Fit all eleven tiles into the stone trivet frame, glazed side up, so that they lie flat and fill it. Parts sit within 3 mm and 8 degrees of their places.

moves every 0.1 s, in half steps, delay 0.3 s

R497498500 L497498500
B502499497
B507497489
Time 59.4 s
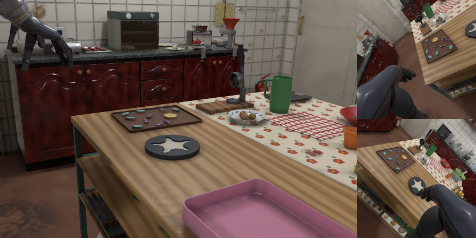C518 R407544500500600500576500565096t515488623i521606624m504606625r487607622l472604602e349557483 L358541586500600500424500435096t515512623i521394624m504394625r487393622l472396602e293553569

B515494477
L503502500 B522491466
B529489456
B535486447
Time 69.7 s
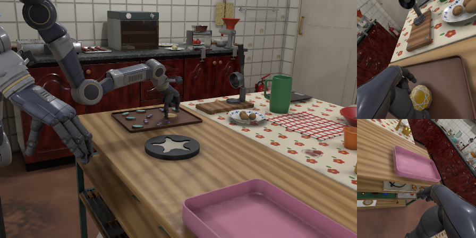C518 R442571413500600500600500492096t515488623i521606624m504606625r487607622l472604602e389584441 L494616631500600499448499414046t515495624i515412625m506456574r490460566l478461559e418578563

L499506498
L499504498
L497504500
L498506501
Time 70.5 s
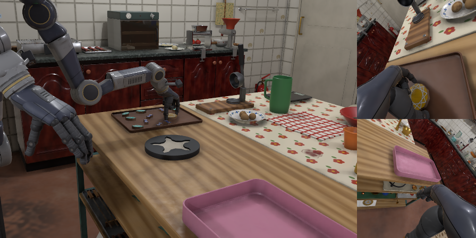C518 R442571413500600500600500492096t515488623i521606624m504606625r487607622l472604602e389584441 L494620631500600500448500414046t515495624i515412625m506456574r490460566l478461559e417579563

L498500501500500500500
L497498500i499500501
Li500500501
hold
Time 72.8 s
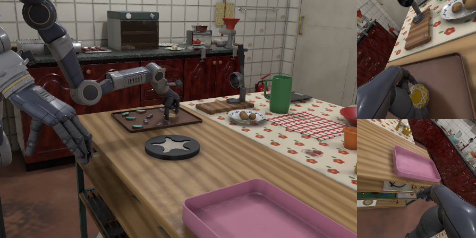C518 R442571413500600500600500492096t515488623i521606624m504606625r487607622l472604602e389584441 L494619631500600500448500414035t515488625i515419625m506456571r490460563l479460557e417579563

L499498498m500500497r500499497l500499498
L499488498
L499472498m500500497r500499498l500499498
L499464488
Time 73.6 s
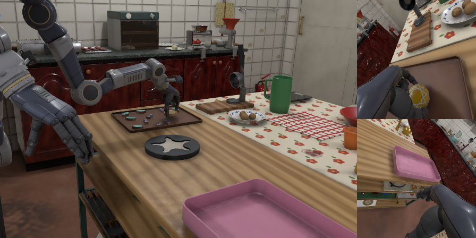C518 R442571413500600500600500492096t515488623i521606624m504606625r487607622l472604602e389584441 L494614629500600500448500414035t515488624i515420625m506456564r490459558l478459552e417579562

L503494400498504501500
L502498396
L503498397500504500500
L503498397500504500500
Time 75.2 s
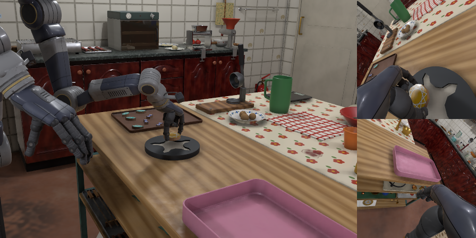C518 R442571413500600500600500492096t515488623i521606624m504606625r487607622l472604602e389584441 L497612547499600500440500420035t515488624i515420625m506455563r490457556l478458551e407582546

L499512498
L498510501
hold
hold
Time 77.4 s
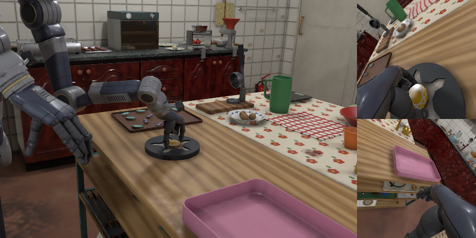C518 R442571413500600500600500492096t515488623i521606624m504606625r487607622l472604602e389584441 L498617544499600500439500421040t515491625i515417625m506455563r490457556l478458551e408582545

L498470501m500500506r500501505l500500502
L498482501m500499504r500500504l500500502
L498494501r500500502
Lm500500502r500500502l500500502
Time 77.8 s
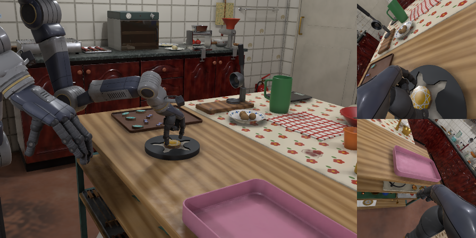C518 R442571413500600500600500492096t515488623i521606624m504606625r487607622l472604602e389584441 L498613544499600500439500421039t515491625i515416625m506457569r490459560l478460555e408581545

L498498501m500500501l500500502
Li500499500
Lt500502500i500496500
Lt500509501i500489501
Lt500516500i500483500
Lt500518498i500483498l501501501
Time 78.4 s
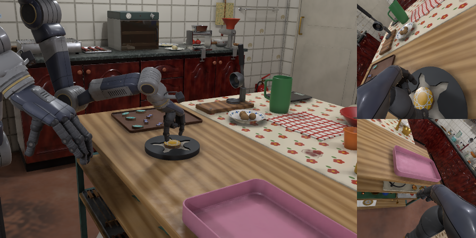C518 R442571413500600500600500492096t515488623i521606624m504606625r487607622l472604602e389584441 L498610544499600500439500421039t515491625i515416625m506456574r490460566l478460558e409581545

Lt500513498
hold
hold
hold
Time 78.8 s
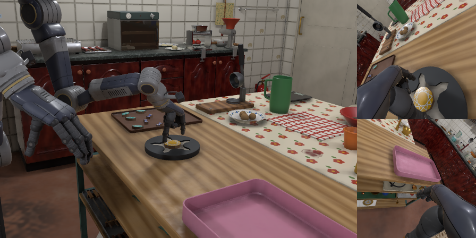C518 R442571413500600500600500492096t515488623i521606624m504606625r487607622l472604602e389584441 L498610544499600500439500421063t515505625i515399625m506456574r490460566l478460559e409581545

L493500517499498498500t500496501i500509502
L485502535499494498500t500488502i500517500
L479506557500492500500t500484500i500516497
L473506576500492500500t500487497i500512491
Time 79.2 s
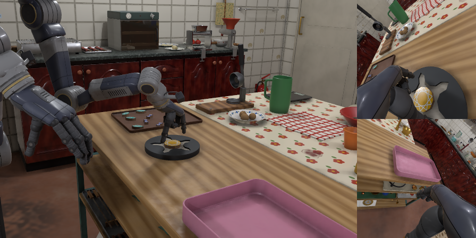C518 R442571413500600500600500492096t515488623i521606624m504606625r487607622l472604602e389584441 L498610544499600500439500421072t515512623i515395624m506456574r490460566l479461560e409581545

L467508592500492500500t500490493i501512484
L466508600500492500500t501489486i501510487
L464508601500492500500t501490486i501503493
L464508601500492500500t500496491i500502497
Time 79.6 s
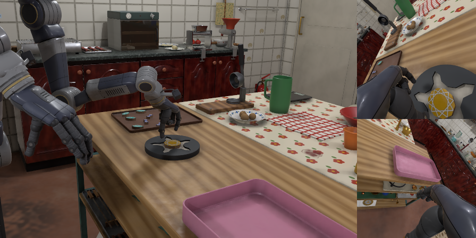C518 R442571413500600500600500492096t515488623i521606624m504606625r487607622l472604602e389584441 L493612558500600500444500417044t515495623i515416619m506456574r490460566l479461560e404583548

L464508601502492499500t500496495i500501499
L462508603502490499500t499499500m500500499l500500499
L462506603500490500500t500497498m500500501l500499500
L464504601500492500500t500499500i500502500m500500499
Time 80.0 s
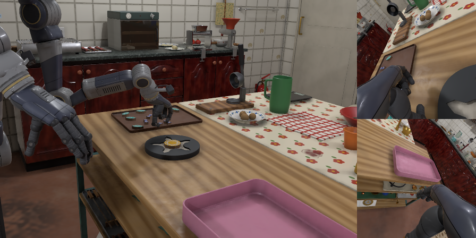C518 R442571413500600500600500492096t515488623i521606624m504606625r487607622l472604602e389584441 L485614581500600499449499414030t516485609i516423608m506456574r490460566l479461560e397585553

L464502601502492499500t501497499i501505499m500500497r500500498l500499498
L464500601502492499500t501500499i500499500m500500501r500500501l500501500
L468502594500492500500i500498500m500500501r500500501l500501501
L472508581500492500500m500500502l500500501
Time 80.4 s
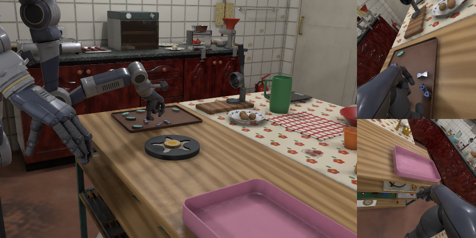C518 R442571413500600500600500492096t515488623i521606624m504606625r487607622l472604602e389584441 L477615603500600499455499411027t516482607i516425608m506456574r490460566l479460559e394585554

L475510564502492499500
L480510548502492499500
L486508532502494499500
L493504517500496500500
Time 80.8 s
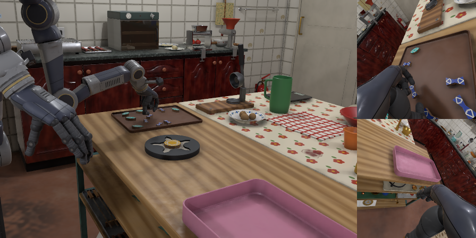C518 R442571413500600500600500492096t515488623i521606624m504606625r487607622l472604602e389584441 L471616623500600499460499408027t517482606i516424607m506456574r490460566l478461559e397585556

L497502507
hold
hold
hold
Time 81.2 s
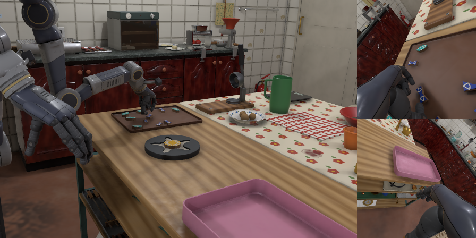C518 R442571413500600500600500492096t515488623i521606624m504606625r487607622l472604602e389584441 L469618629500600499464499407027t517482606i516424607m506456574r490460566l478460559e399585557

L499506498
L499514498
L500518500
L500516500t500496500i500504500
L498512501t500495500i500505500
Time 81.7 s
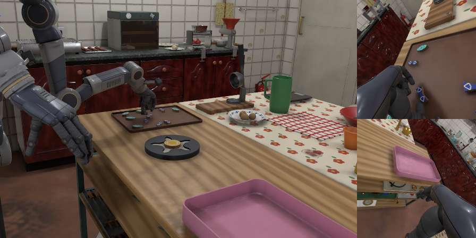C518 R442571413500600500600500492096t515488623i521606624m504606625r487607622l472604602e389584441 L469619629500600499464499407027t517482606i516424607m506456574r490460566l478460559e399585557

L497508500
Li500505500
Li500505500
Lt500503500i500501500
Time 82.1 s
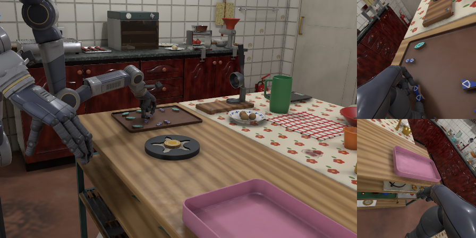C518 R442571413500600500600500492096t515488623i521606624m504606625r487607622l472604602e389584441 L469623629500600499464499407023t516480606i517427607m506456574r490460566l478460559e399585556

Lt500500499i500501499m500500499r500500499
Lt500498499i500502499m500500497r500500497l501500497
L498500501
Lt500497500i500504499m500500497r500500497
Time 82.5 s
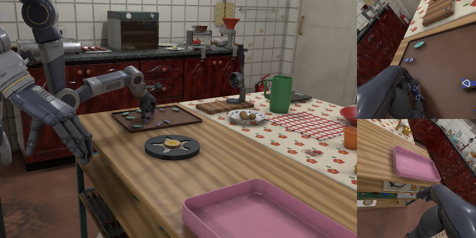C518 R442571413500600500600500492096t515488623i521606624m504606625r487607622l472604602e389584441 L469623629500600499464499407020t517479607i517431608m506456574r490460566l478460559e398585556

Lt500497500i501505499m500500497r500500497l500500498
Lm500500497r500500497l500500498
Lm500500497r500500497l500500498
L499498498m500500497r500500497l500499498
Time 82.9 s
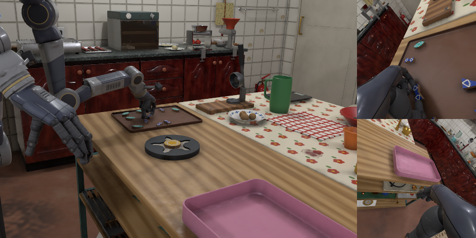C518 R442571413500600500600500492096t515488623i521606624m504606625r487607622l472604602e389584441 L469623629500600499464499407019t517478606i517431607m506456571r490460563l479460557e398585556

L499484498
L499470498502502499500m500500497r500499498l500499498
L503466490502512499500
L508470477500522500500
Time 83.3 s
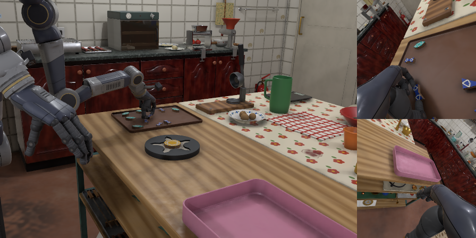C518 R442571413500600500600500492096t515488623i521606624m504606625r487607622l472604602e389584441 L469623629500600499464499407018t517477607i517431608m506456567r490460560l479460554e398585556

L515472462500528500500m500499500r499498499
L520478449500534500500
L525488438500536500500
L528496432500536500500
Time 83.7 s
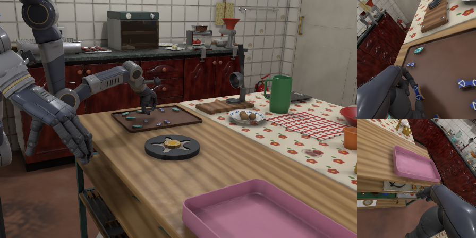C518 R442571413500600500600500492096t515488623i521606624m504606625r487607622l472604602e389584441 L470616627501600500456500410018t517477607i517431608m506456564r490459558l478459552e398585556

L529498430500536500500
L529498430500536500500
L528500432497536500500
L528500432497536500500
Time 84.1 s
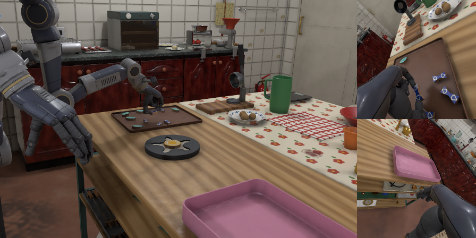C518 R442571413500600500600500492096t515488623i521606624m504606625r487607622l472604602e389584441 L475614613500600500434500425019t517477607i517431608m506455565r490457557l478459552e394586555

L529498430500536500500
L529500430500534500500
L529500430500534500500
L529498430500536500500
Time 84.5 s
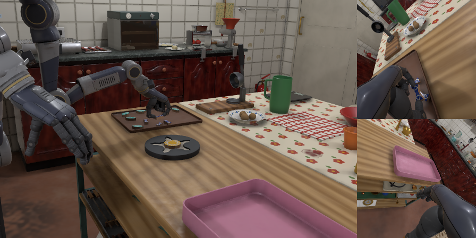C518 R442571413500600500600500492096t515488623i521606624m504606625r487607622l472604602e389584441 L482614598500600500416500446019t517477607i517431608m506455565r490457557l478459552e392586555

L528498432499536498500
L528500432499536498500
L528500432500536500500
L528498432500536500500
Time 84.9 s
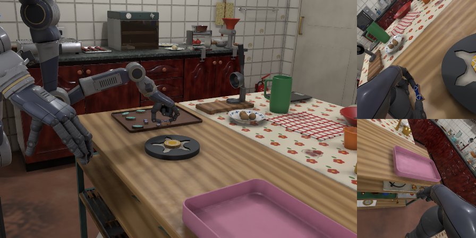C518 R442571413500600500600500492096t515488623i521606624m504606625r487607622l472604602e389584441 L489614582500600501404500471019t517477607i517431608m506455565r490457557l478459552e393586555

L527500437500536500500
L522502445500534500500
L518504456499532498500
L513508466499530498500
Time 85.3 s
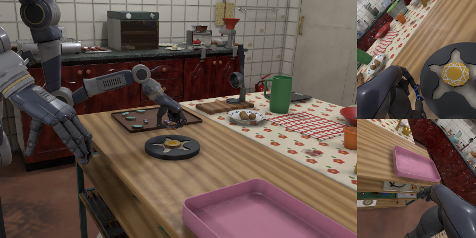C518 R442571413500600500600500492096t515488623i521606624m504606625r487607622l472604602e389584441 L496614567500600501400500499019t517477607i517431608m506455565r490457557l478459552e397585555

L508508480499522498500
L503508490500514500500
L500512497500508500500
L499518498
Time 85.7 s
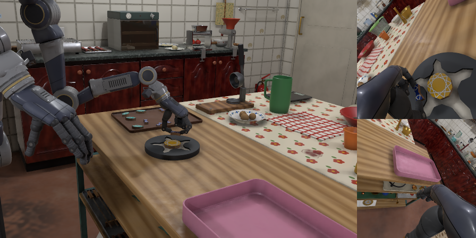C518 R442571413500600500600500492096t515488623i521606624m504606625r487607622l472604602e389584441 L500615556500600501403500524019t517477607i517431608m506455565r490457557l478459552e402584555

L497514500
hold
hold
L495500496
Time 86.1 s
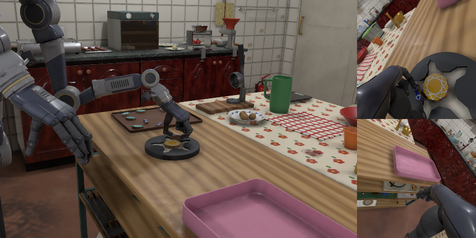C518 R442571413500600500600500492096t515488623i521606624m504606625r487607622l472604602e389584441 L501618555500600501405500531019t517477607i517431608m506455565r490457557l478459552e402584555

L493500493
L494504495
L497508500
L498508501
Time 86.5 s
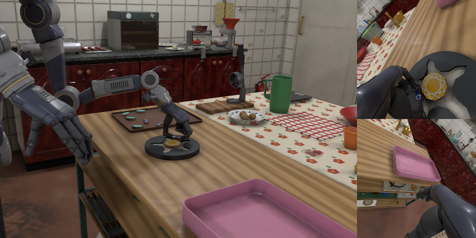C518 R442571413500600500600500492096t515488623i521606624m504606625r487607622l472604602e389584441 L500619554500600501405500531019t517477607i517431608m506455565r490457557l478459552e402584555

L500506503
hold
L498500501
hold
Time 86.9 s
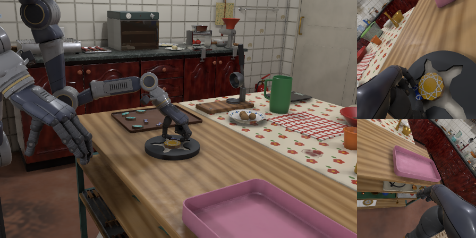C518 R442571413500600500600500492096t515488623i521606624m504606625r487607622l472604602e389584441 L500620554500600501405500531019t517477607i517431608m506455565r490457557l478459552e401584555

hold
Lt500499499i500502499
Lt500501500i500501500
Lt500502500i500499500
Lt500503500i500497500
Lt500503500i500496500
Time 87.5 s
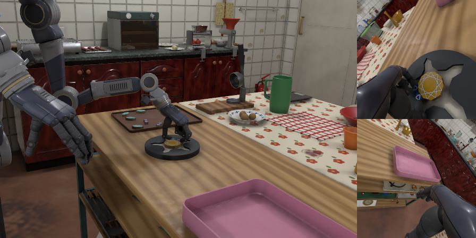C518 R442571413500600500600500492096t515488623i521606624m504606625r487607622l472604602e389584441 L500621554500600501405500531019t517477607i517431608m506455565r490457557l478459552e401584555

hold
Lm500501503r500500502l500501502
Lt499500500i499499500m500500506l500501504
Lm500500506r501503504l500501503
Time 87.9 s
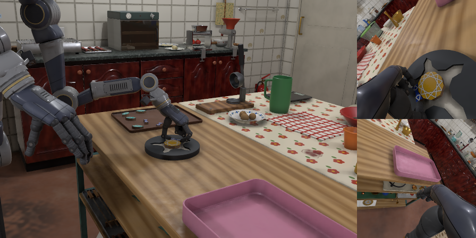C518 R442571413500600500600500492096t515488623i521606624m504606625r487607622l472604602e389584441 L500621554500600501405500531024t517480607i517427608m506455565r490457557l478459552e401584555

Lt500499500m500500506r500501504
Ll501500502
Lr500500502
Lm500500501r500500502
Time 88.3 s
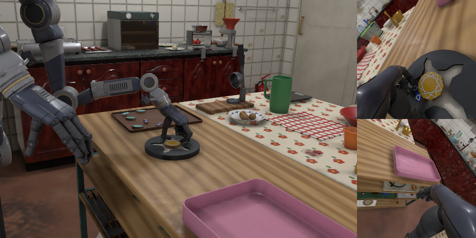C518 R442571413500600500600500492096t515488623i521606624m504606625r487607622l472604602e389584441 L500621554500600501405500531025t516481607i516426608m506456571r490459560l478460555e401584555

L498490501t500502500i500498500r500500502l500500502
L498476501r500500502
L495468506500506500500
L488474518500516500500r500501501l500500501
L480484534498524501500
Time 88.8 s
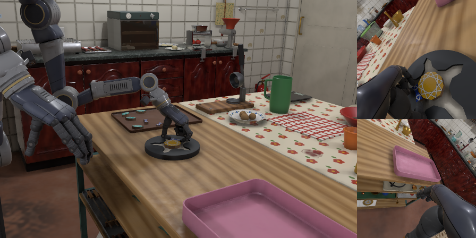C518 R442571413500600500600500492096t515488623i521606624m504606625r487607622l472604602e389584441 L500620554500600501405500531025t517480607i516426608m506456574r490459564l479460557e401584555

L469492549498530501500
L462498564500534500500l501501501
L456500573500536500500
L454500577500536500500
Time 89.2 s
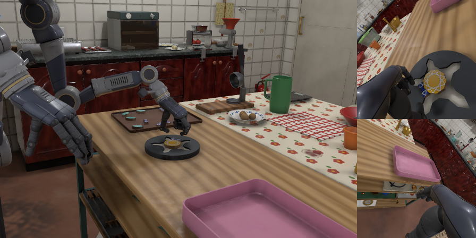C518 R442571413500600500600500492096t515488623i521606624m504606625r487607622l472604602e389584441 L498615558500600500409500541027t517482607i516424608m506456574r490460566l478460559e403584556

L454500577500534500500
L454500577500534503500
L452498578500534503500
L452498578500534500500
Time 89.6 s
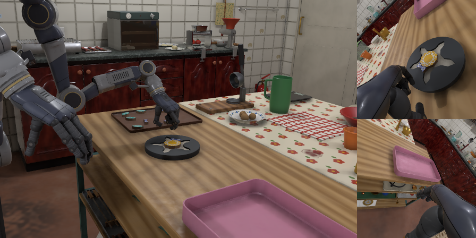C518 R442571413500600500600500492096t515488623i521606624m504606625r487607622l472604602e389584441 L489615573501600500423500564027t517482607i516424608m506456574r490460566l479461560e405583560

L454500577500536500500
L456502573501536502500
L458504566501534502500
L463508555500532500500
